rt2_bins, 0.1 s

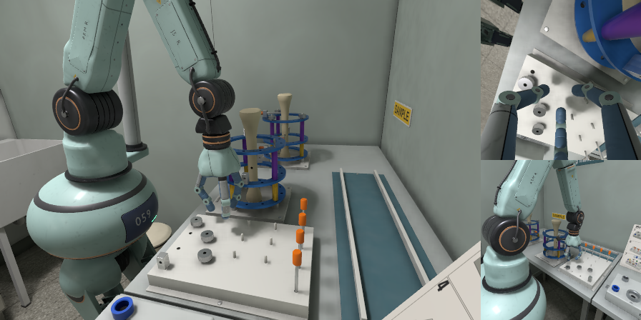R 347 -31 45, 0 0 -100, 100 -1 0, 41, tips 0 -29 147, 25 14 146, -25 15 146. Base. Camera 560 -535 349, -29 90 -33, 96 29 -6

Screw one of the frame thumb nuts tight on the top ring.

0 126 127 128 128 128 128 181 128 128 128 128 128 128 128 128 128 128 128 128
